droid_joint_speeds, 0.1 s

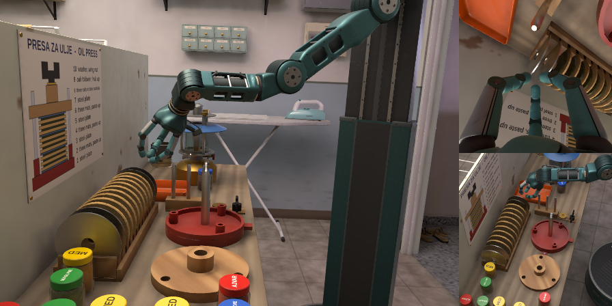R joints 37 46 45 -48 -81 -56, 510 -462 145, 29 -43 -86, 83 55 1, 18, tips 0 -17 152, 15 9 153, -15 9 153. Torso joints 758. Base. Camera 1291 306 374, -82 -53 -20, -55 84 4

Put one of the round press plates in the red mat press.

[0.08, -0.16, 0.29, -0.01, -0.04, -0.12, 0.88, 0.000, 0.000, 0.000, 0.000, 0.000, 0.000, 0.000, 0.000, 0.000, 0.000, 0.035, 0.000, 0.08]
